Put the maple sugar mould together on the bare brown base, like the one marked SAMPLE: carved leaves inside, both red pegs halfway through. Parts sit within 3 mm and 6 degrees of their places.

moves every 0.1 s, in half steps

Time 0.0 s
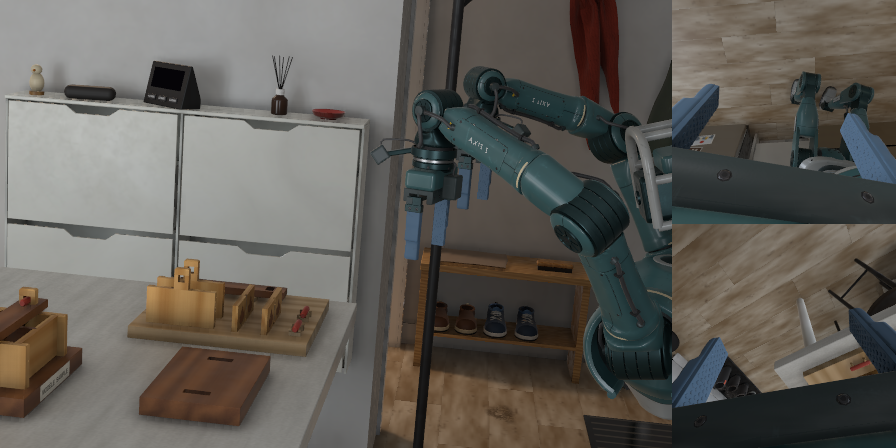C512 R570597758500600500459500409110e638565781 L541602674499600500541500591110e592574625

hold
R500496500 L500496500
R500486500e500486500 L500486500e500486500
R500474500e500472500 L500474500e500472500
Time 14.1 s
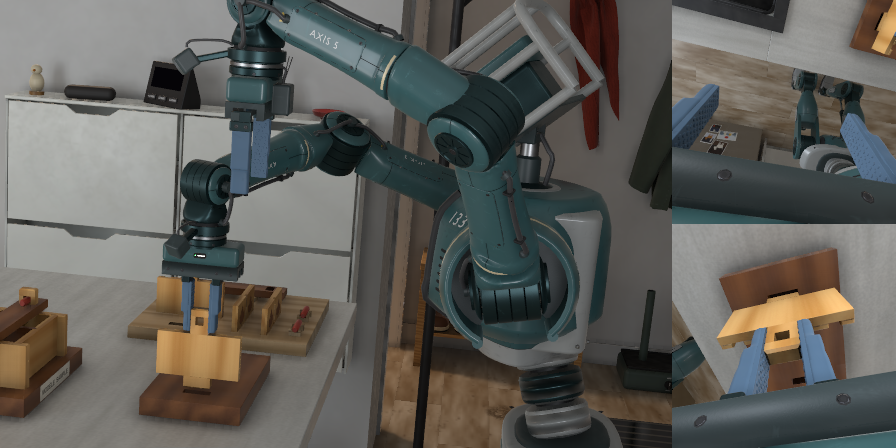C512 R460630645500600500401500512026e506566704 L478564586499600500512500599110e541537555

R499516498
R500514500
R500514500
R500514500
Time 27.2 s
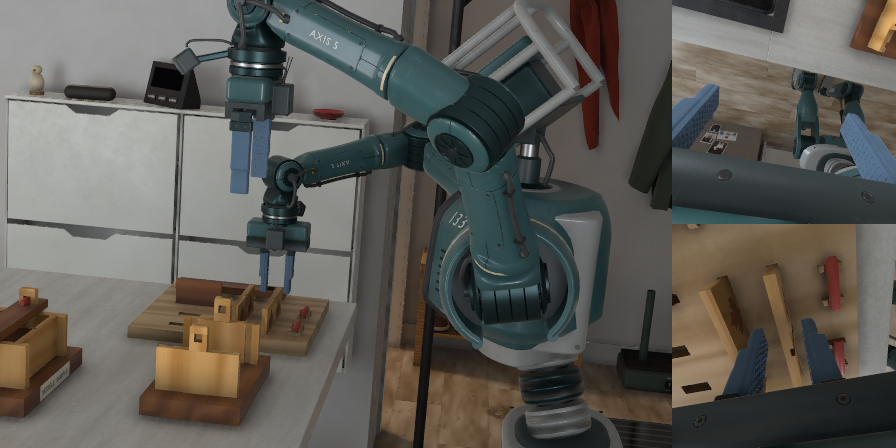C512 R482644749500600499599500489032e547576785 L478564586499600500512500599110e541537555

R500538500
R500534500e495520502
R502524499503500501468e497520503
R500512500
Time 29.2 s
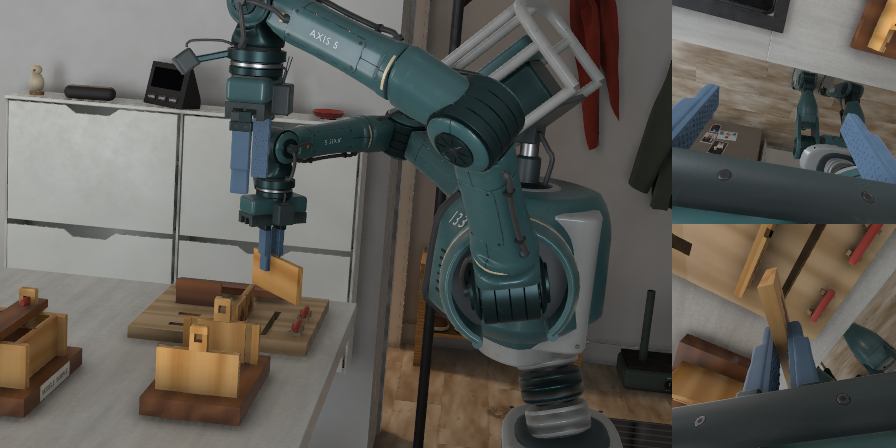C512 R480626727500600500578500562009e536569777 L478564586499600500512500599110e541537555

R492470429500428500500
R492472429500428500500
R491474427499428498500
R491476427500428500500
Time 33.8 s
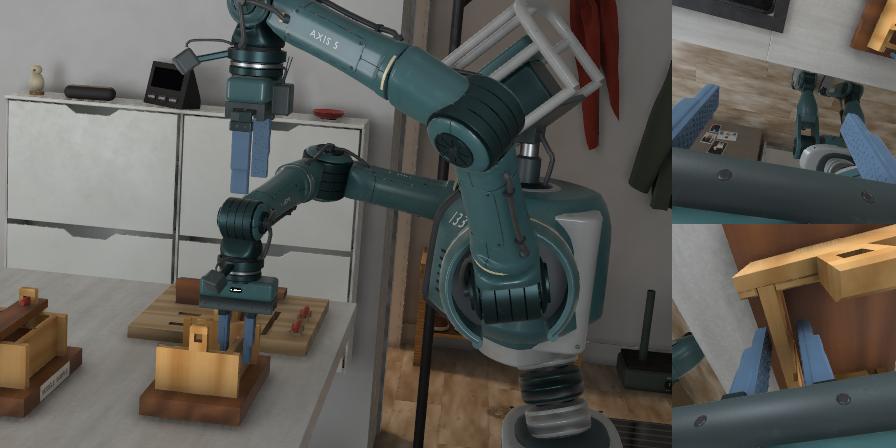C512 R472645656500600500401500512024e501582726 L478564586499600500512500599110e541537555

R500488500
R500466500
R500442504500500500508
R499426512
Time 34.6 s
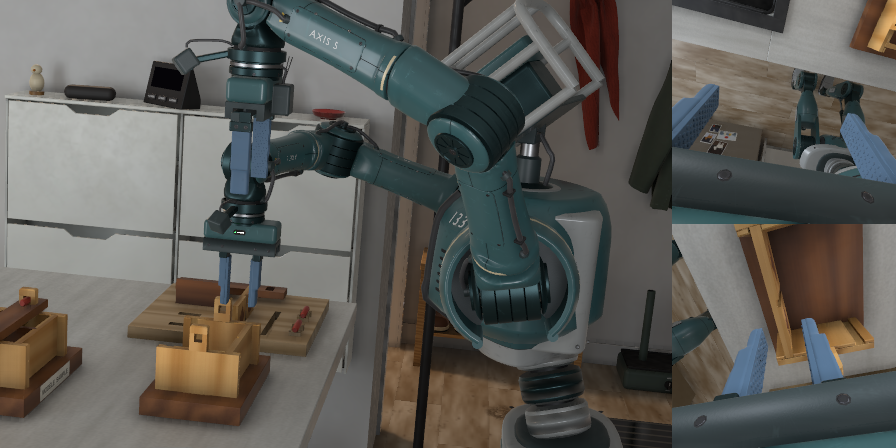C512 R472624668499600500401499512032e505572736 L478564586499600500512500599110e541537555

R494486610
R494496610
R494506610
R494514610e542508573
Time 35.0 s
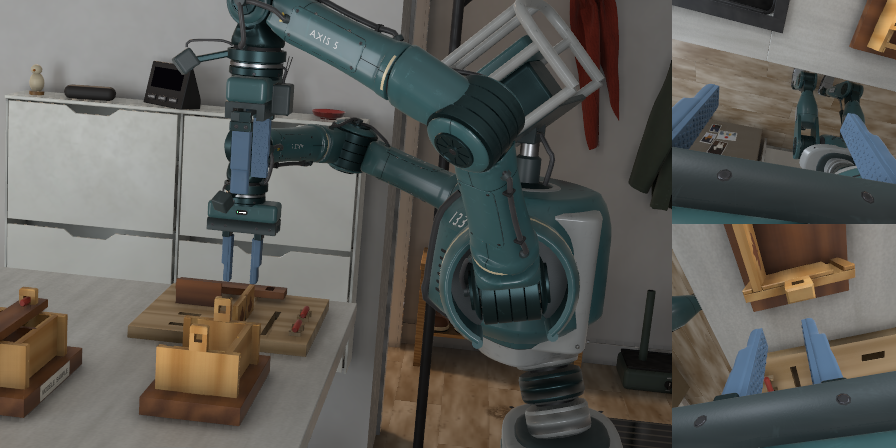C512 R470622691499600500401499512032e512574754 L478564586499600500512500599110e541537555

R493520611
R494522610
R495526607
R495532607502500499500
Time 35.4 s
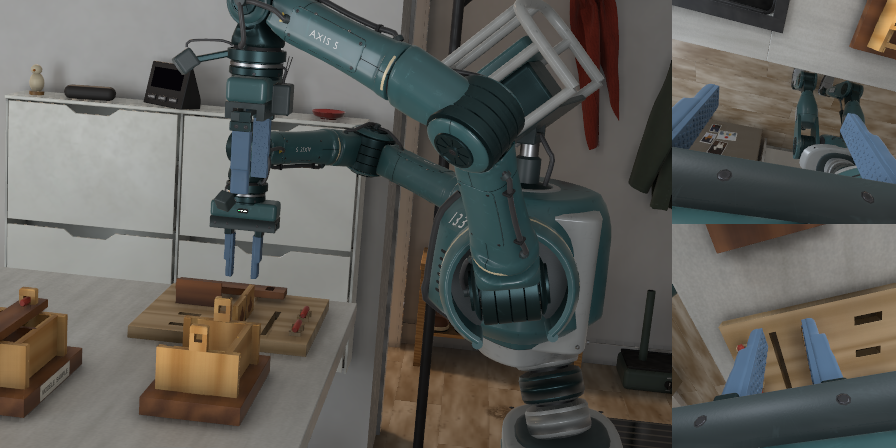C512 R469627714499600500401499512032e522577768 L478564586499600500512500599110e541537555

R494538604
R494544599
R496546583
R498544558
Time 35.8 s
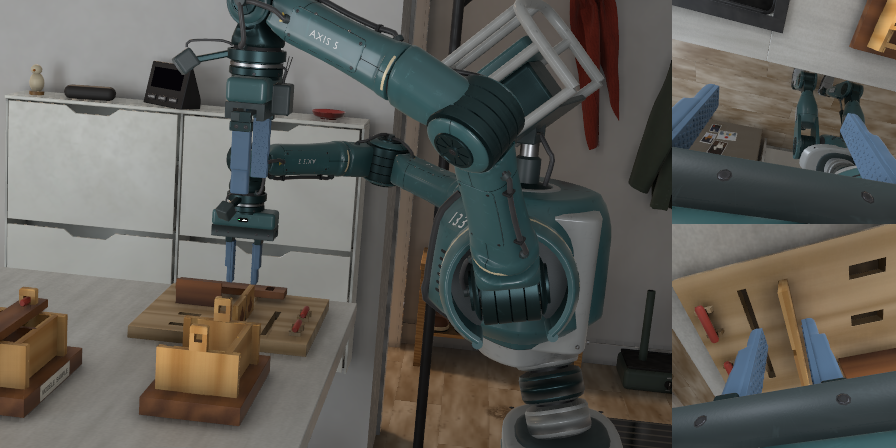C512 R468636735500600500401500512032e530583777 L478564586499600500512500599110e541537555

R499532531
R499514512
hold
hold
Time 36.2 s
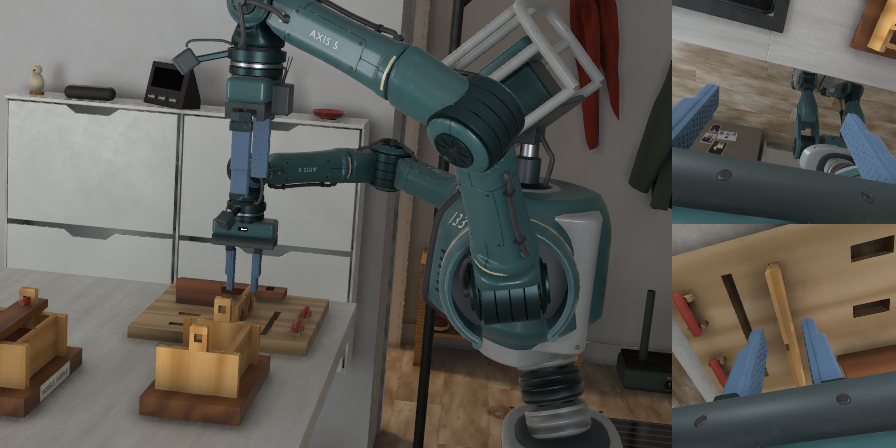C512 R468640739500600500401500512032e532585778 L478564586499600500512500599110e541537555

R499514498
R499528498500498500500
R500536500
R500538500
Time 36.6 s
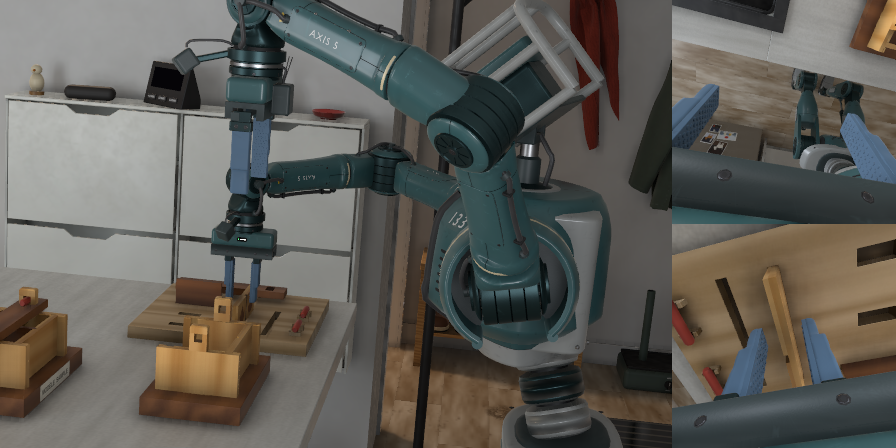C512 R467645739500600500401500511032e531587778 L478564586499600500512500599110e541537555

R500536500e497506499
R500530500
R500518500
hold
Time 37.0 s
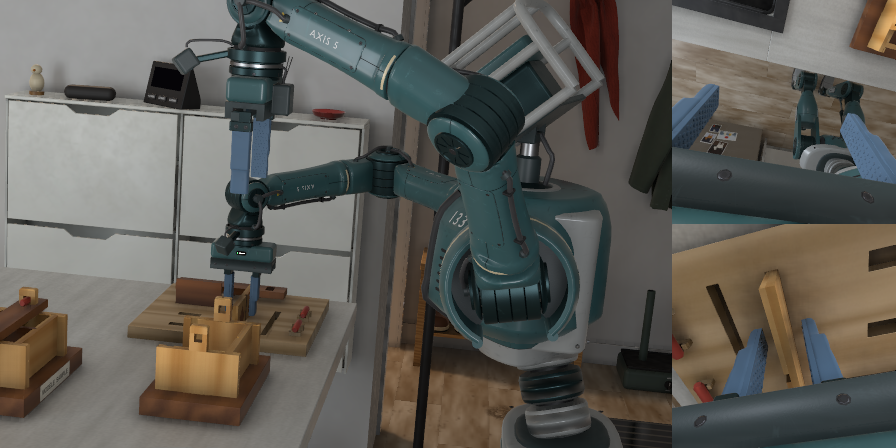C512 R467651738500600500401500511032e531589778 L478564586499600500512500599110e541537555

hold
R500498500501500502468
hold
hold
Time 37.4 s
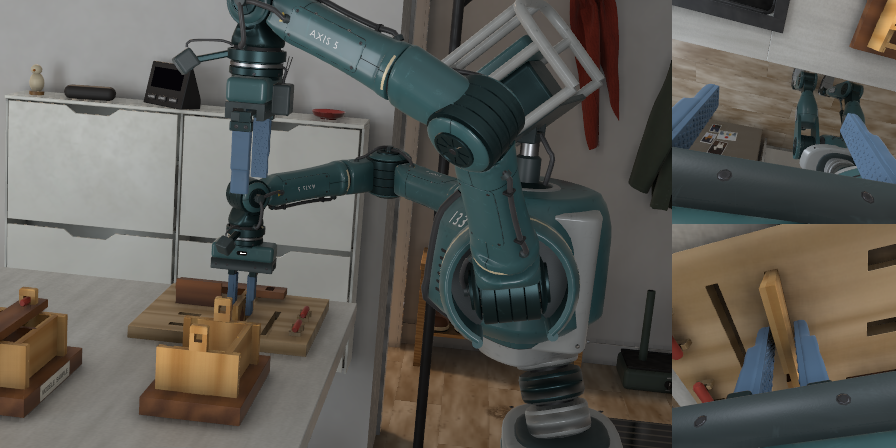C512 R467651739499600501401499511015e531589778 L478564586499600500512500599110e541537555

hold
hold
hold
R500498500
R500484500
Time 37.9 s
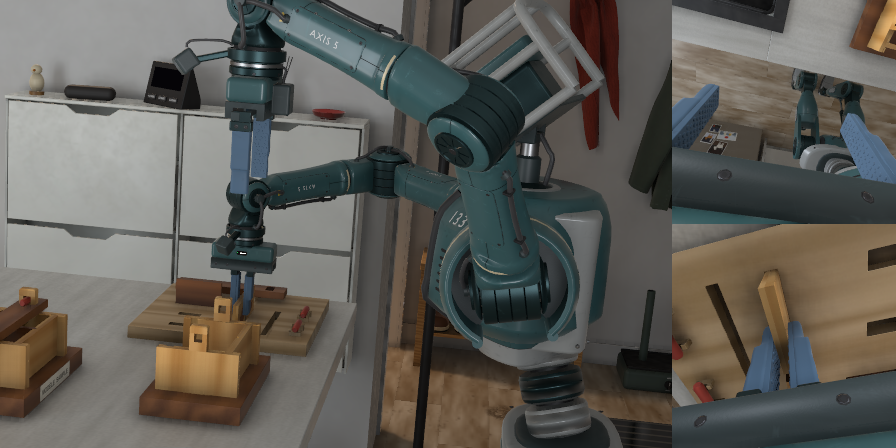C512 R467651739499600501401499511009e531589778 L478564586499600500512500599110e541537555

R500466500
R498452496
R498442490
R494432472
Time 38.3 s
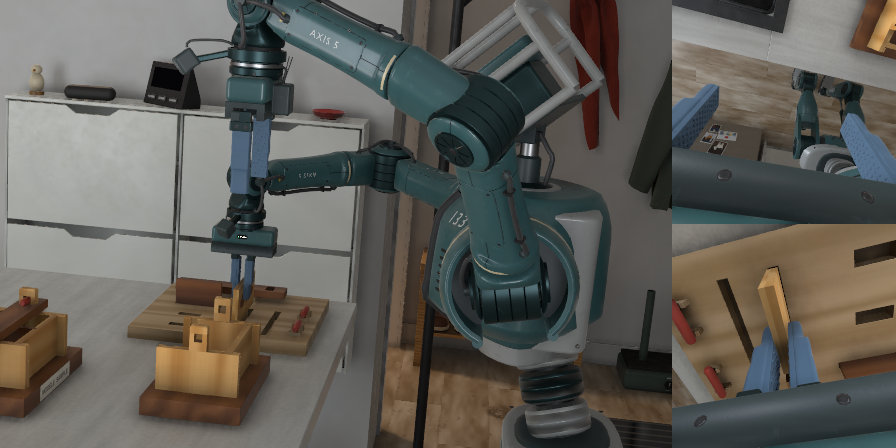C512 R467642738499600500401499511009e531585778 L478564586499600500512500599110e541537555

R490424452
R482426431
R481436419
R480446410e452464441
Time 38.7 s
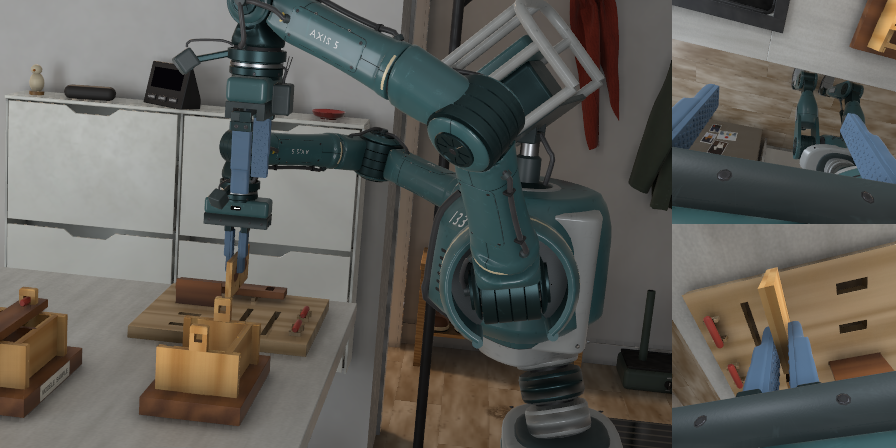C512 R464627725499600501401499511009e524579770 L478564586499600500512500599110e541537555

R480454406
R478460402500502500500
R477468401
R477474399
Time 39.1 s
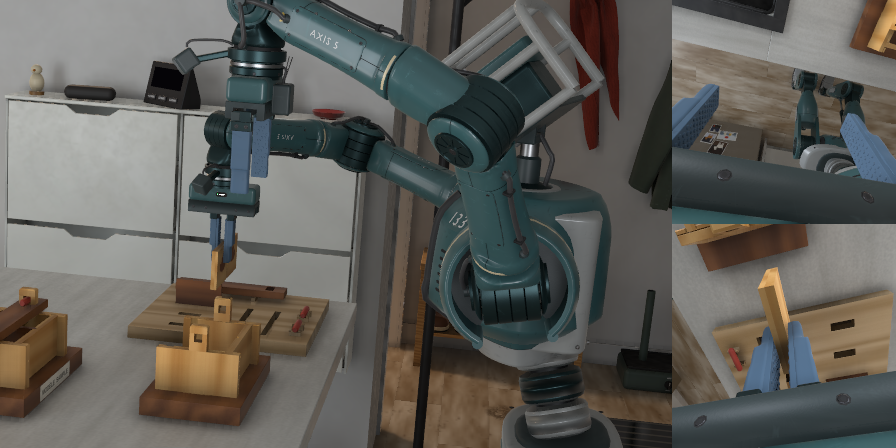C512 R460618704500600501401500512009e514573756 L478564586499600500512500599110e541537555

R478478398
R478484398
R476492397
R476502397
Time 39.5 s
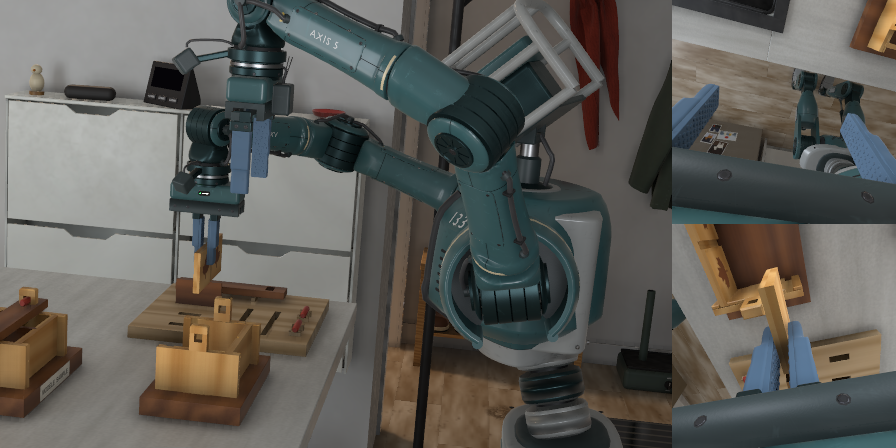C512 R455615683500600501401500512009e506571737 L478564586499600500512500599110e541537555

R477510399
R480526406
R482540416
R486548445
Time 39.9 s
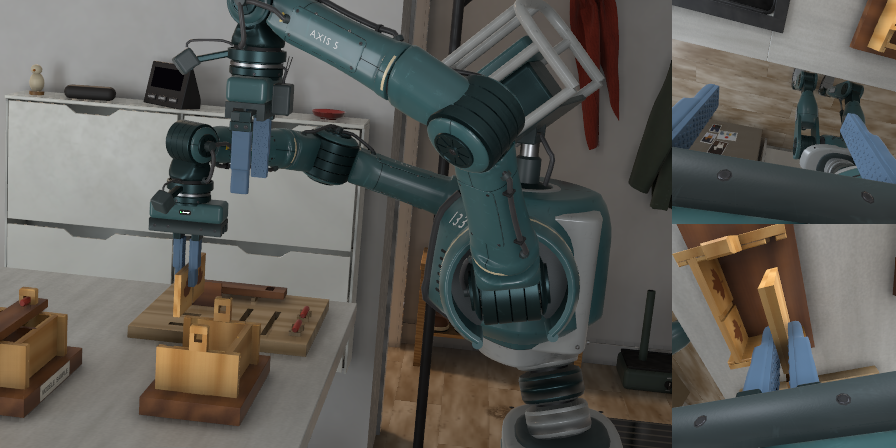C512 R451618665500600501401500512009e502574717 L478564586499600500512500599110e541537555

R492542473
R497526493
hold
hold
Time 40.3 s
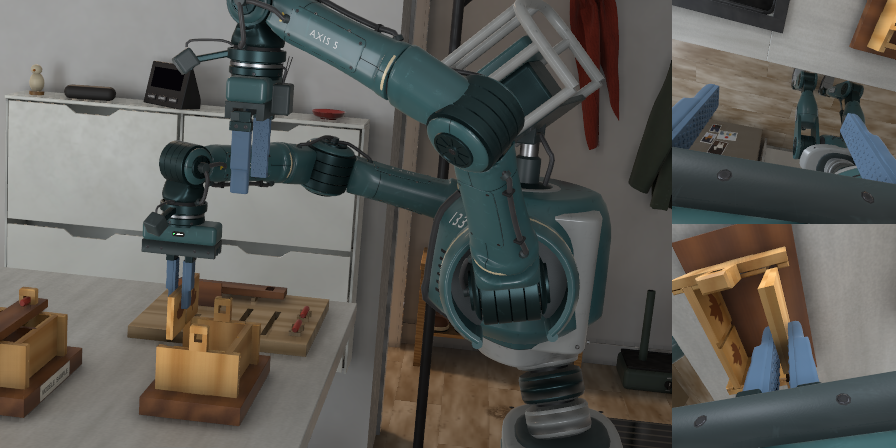C512 R450626659499600501401499512009e501577714 L478564586499600500512500599110e541537555

R500500500
R500502500
R502508499
R502514499
R502514499
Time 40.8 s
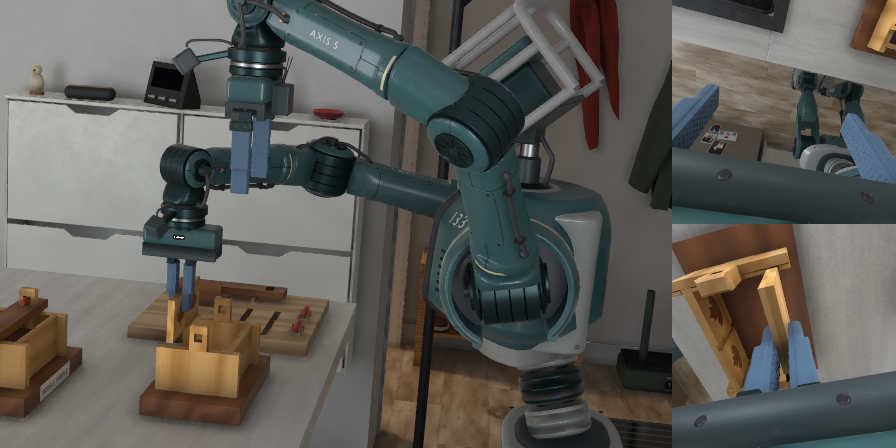C512 R450627659499600501401499512009e501578714 L478564586499600500512500599110e541537555

R500512500
R500514500
R500518500
R500526500
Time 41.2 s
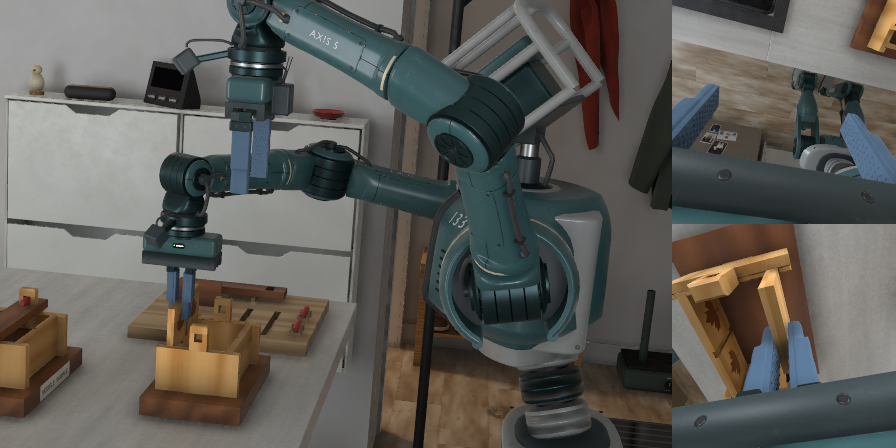C512 R450630659500600501401499512009e501580714 L478564586499600500512500599110e541537555

R500532500
R500538500
R500538500
R500536500
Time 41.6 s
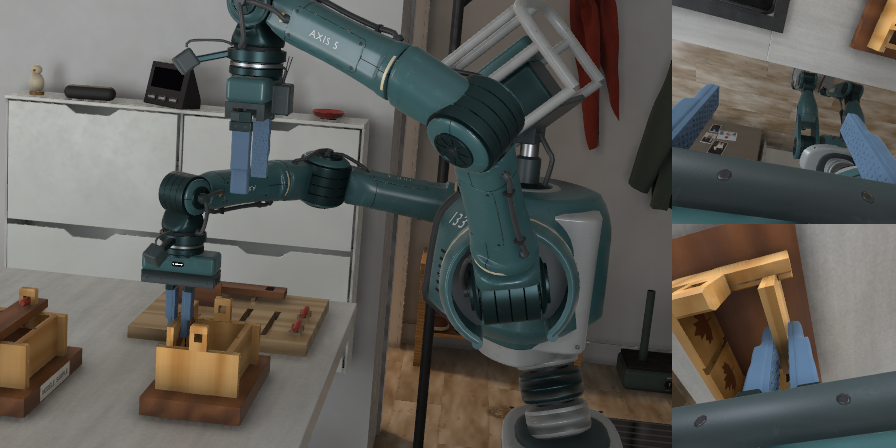C512 R450638659500600501401499512009e500583715 L478564586499600500512500599110e541537555

R500534500
R500528500
R500522500
R500512500
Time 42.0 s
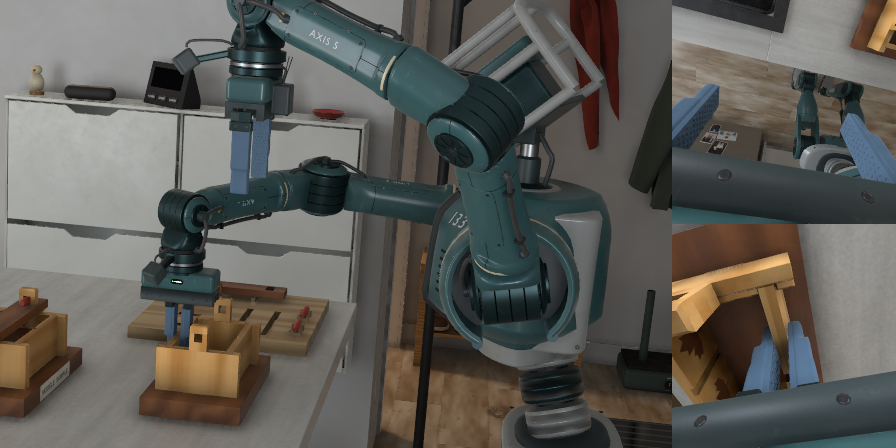C512 R450644659500600501401500512009e500586715 L478564586499600500512500599110e541537555

hold
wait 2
R502502499499500498515
hold
hold
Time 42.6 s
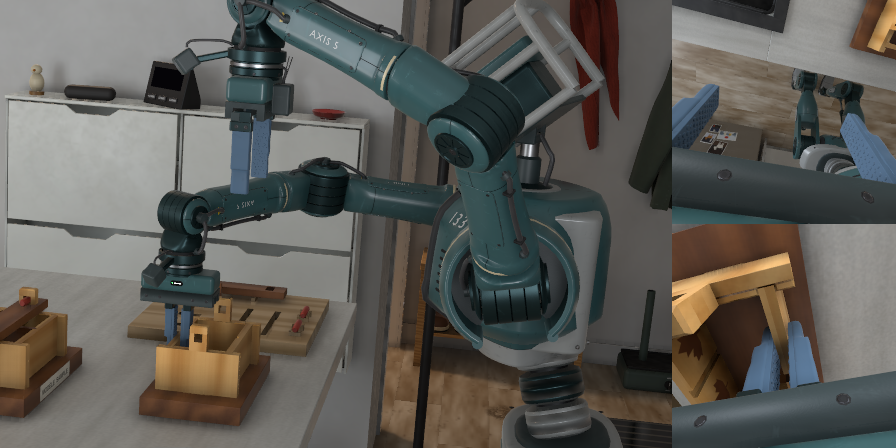C512 R450644659500600500401500512009e500587715 L478564586499600500512500599110e541537555

R500502500500500500500
hold
hold
hold
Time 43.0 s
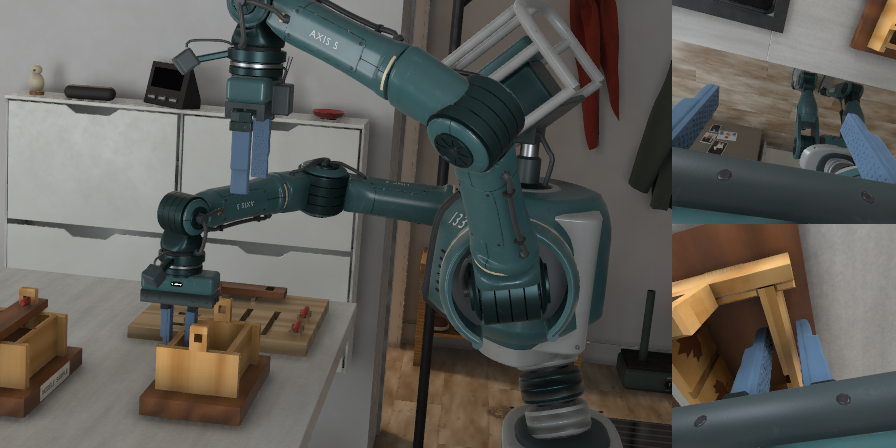C512 R450645659500600500401500512024e500587715 L478564586499600500512500599110e541537555

hold
R500488500
R500468500
R499454503e504468500
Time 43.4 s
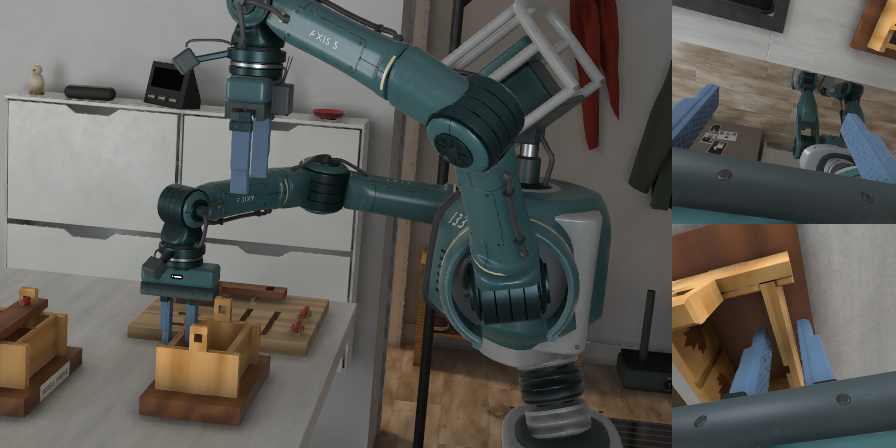C512 R450640659500600500401500512024e500585715 L478564586499600500512500599110e541537555

R500452511
R499460533500506500506
R497472563500516500500
R495480588500530500500
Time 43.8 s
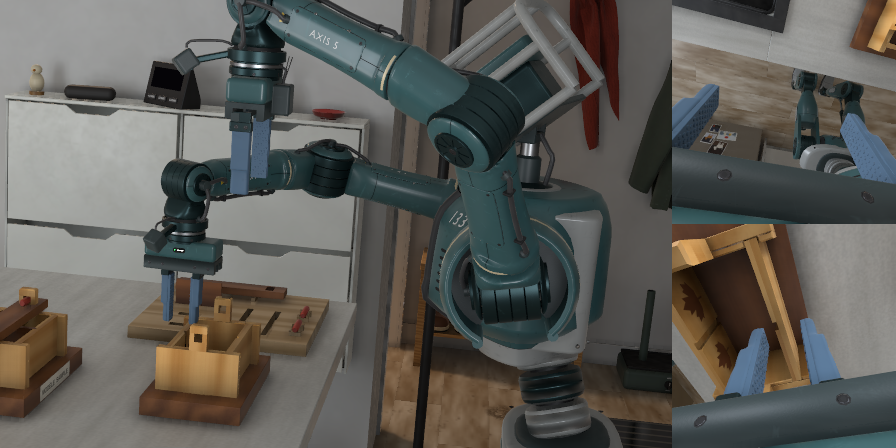C512 R450633668500600501402499520030e501580721 L478564586499600500512500599110e541537555

R495488601500542500500
R495492605500548500500
R495494607500550500500
R496496609500552500500
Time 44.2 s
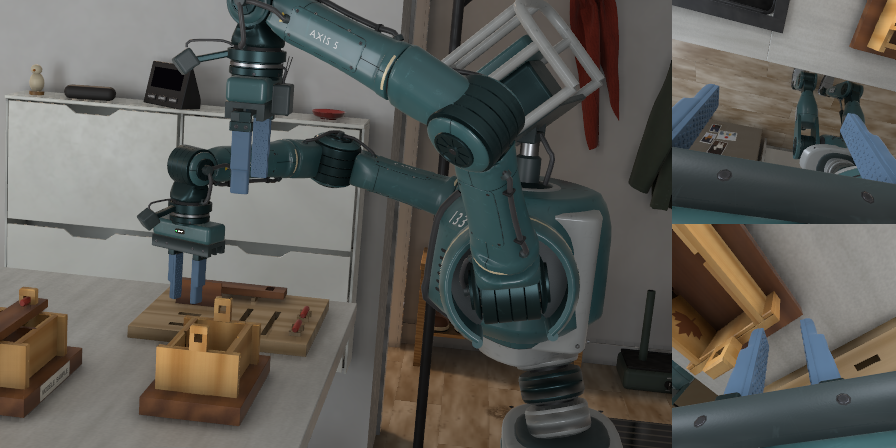C512 R449631690499600500415499552030e505578738 L478564586499600500512500599110e541537555

R496498609500552500500
R496500609499552498500
R495500607501550497500
R494502608502550499500
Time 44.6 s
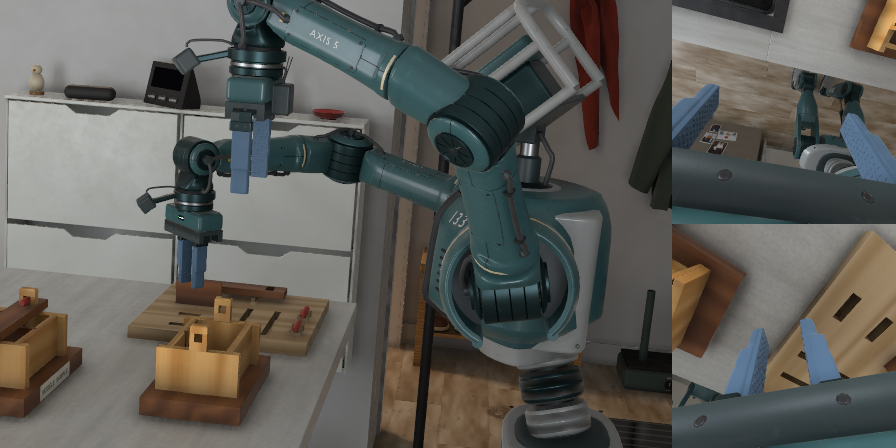C512 R448631713500600500440500580030e510578752 L478564586499600500512500599110e541537555

R494504608501550502500
R495506607500550500500
R495508607500552500500
R495510607500552500500
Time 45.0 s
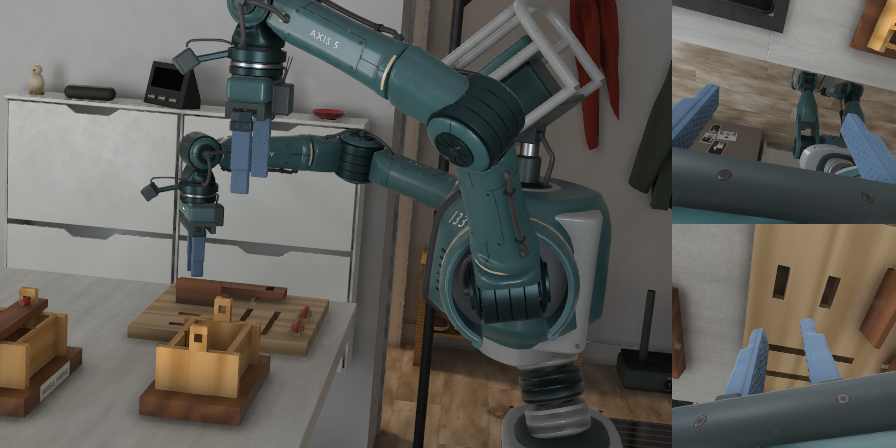C512 R446632736500600500474500597030e516579762 L478564586499600500512500599110e541537555

R495512607502550499500e523504527
R496516605502546499500e518504520
R495520601501542502500
R496524585501532502500
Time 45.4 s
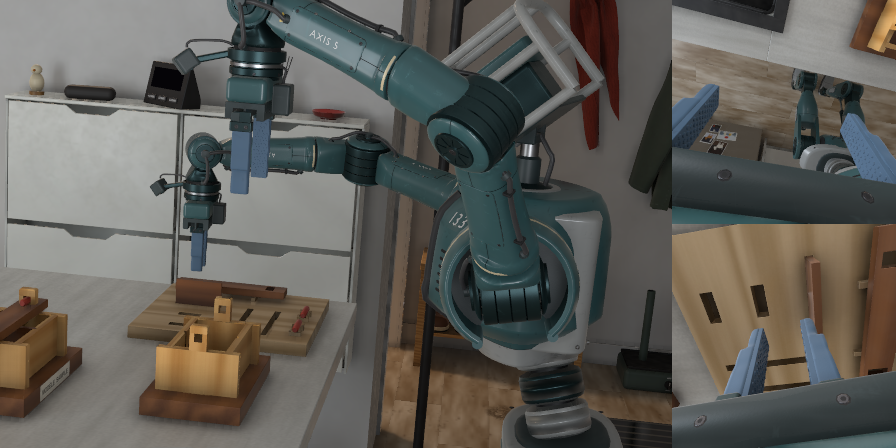C512 R445636758500600500506500600030e520581767 L478564586499600500512500599110e541537555

R498528560502518499500
R499524533
hold
R499502503501500502500
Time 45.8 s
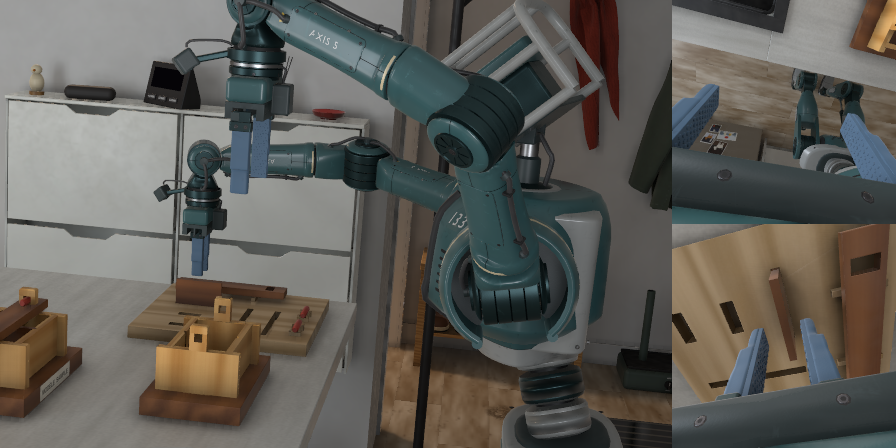C512 R445640764500600501511499599030e520584768 L478564586499600500512500599110e541537555

hold
hold
R501512502
R501526502497502499500
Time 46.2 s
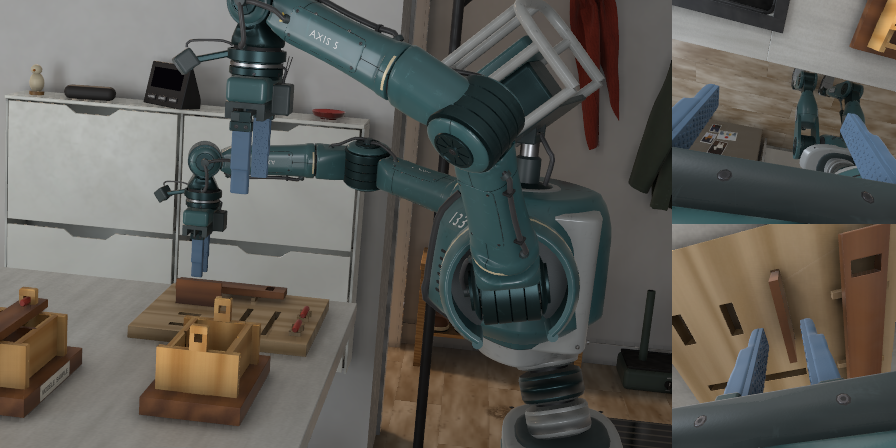C512 R445641764500600501511499599030e520584768 L478564586499600500512500599110e541537555

R501536502
R498536501
R500534500
R500530500
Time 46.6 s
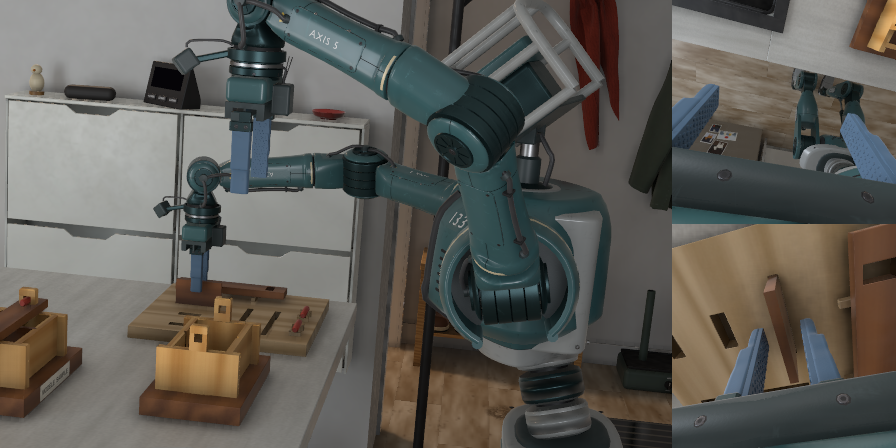C512 R445649764500600499512500599030e520587768 L478564586499600500512500599110e541537555

R500518500
hold
hold
R500500500500500500470
R500500500
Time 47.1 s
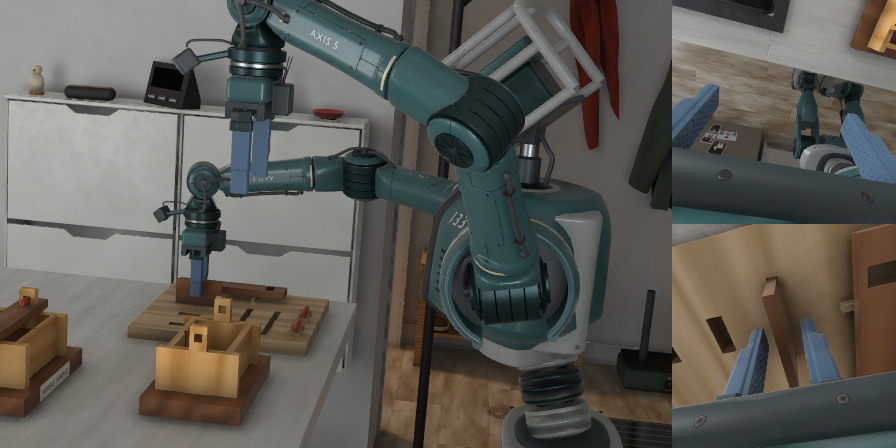C512 R445650764500600500512500599026e520589768 L478564586499600500512500599110e541537555

hold
hold
hold
hold
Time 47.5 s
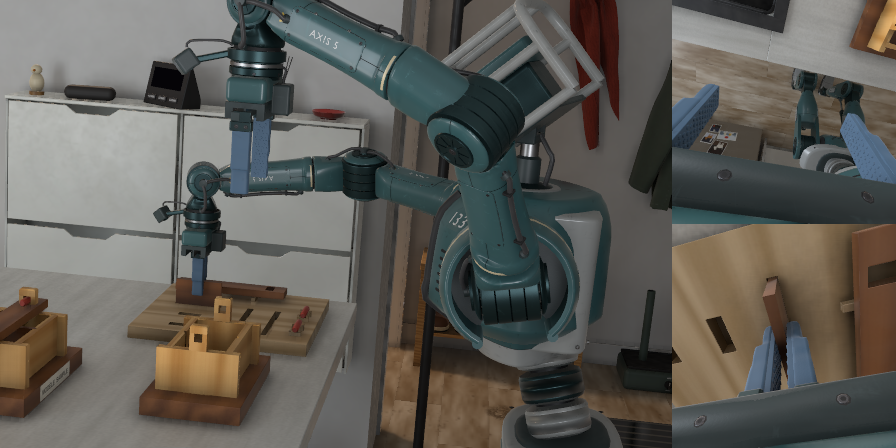C512 R445650764500600500512500599007e520589768 L478564586499600500512500599110e541537555

R500490500
R500474500
R502456495
R502446486
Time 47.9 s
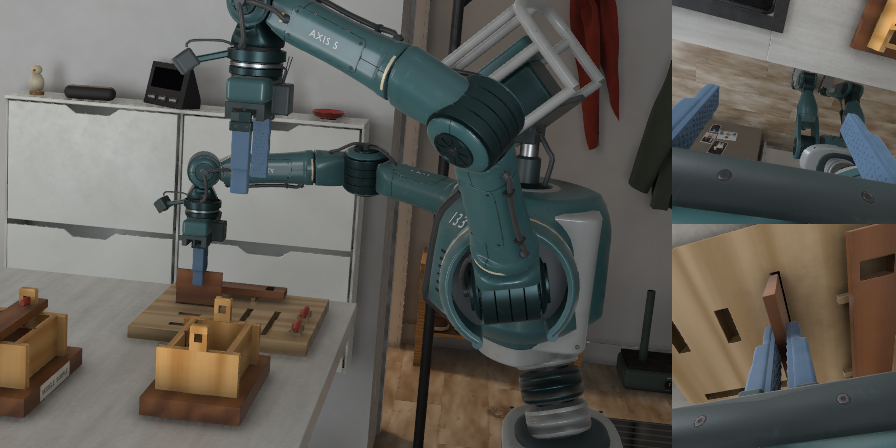C512 R445644763500600500512500599007e520586768 L478564586499600500512500599110e541537555

R505438467
R510434439
R513436417
R515442406
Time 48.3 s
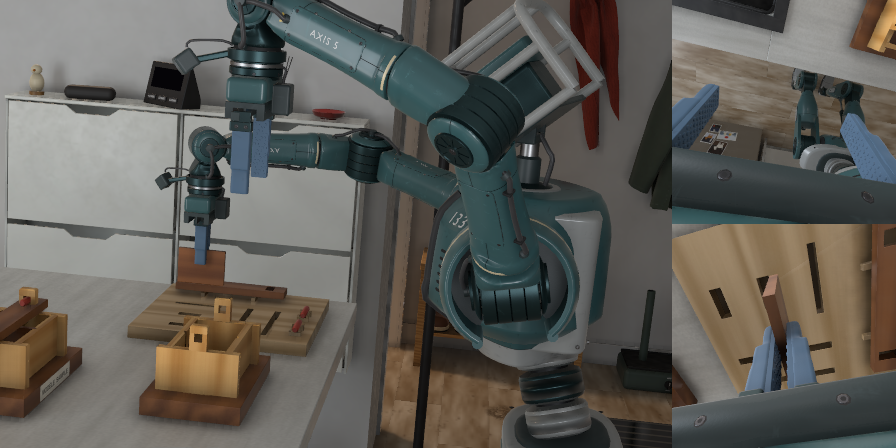C512 R448631750500600500512500599007e521580768 L478564586499600500512500599110e541537555

R515448401e494466481
R516454399e489466474
R517458396
R518462393
